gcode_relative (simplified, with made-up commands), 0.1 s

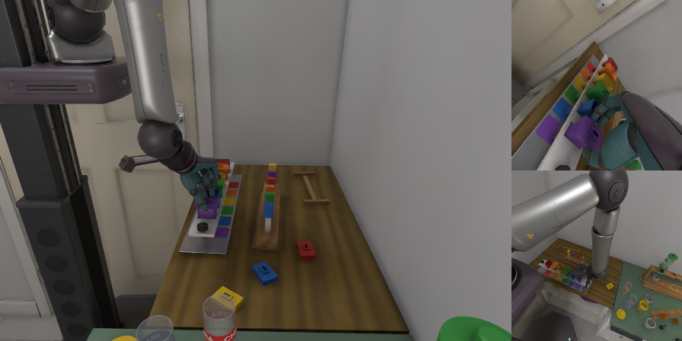R 351 -160 103, 33 1 -95, 7 100 4, 41, tips 14 19 124, 24 75 125, 6 75 125, -10 41 59, -22 41 54. Camera 438 -843 493, 4 91 -42, 100 -4 1

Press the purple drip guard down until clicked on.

G91 G1 X0.7 Y0.2 Z4.2 A-0.2 B4.8 C0.2 S27.8
M100 (thumb) 0.5 5.9 0.0
M100 (index) 0.0 -5.4 0.0
M100 (middle) 0.0 -6.1 0.0
M100 (ring) 0.0 -0.1 1.8
M100 (little) 0.0 -0.1 1.0
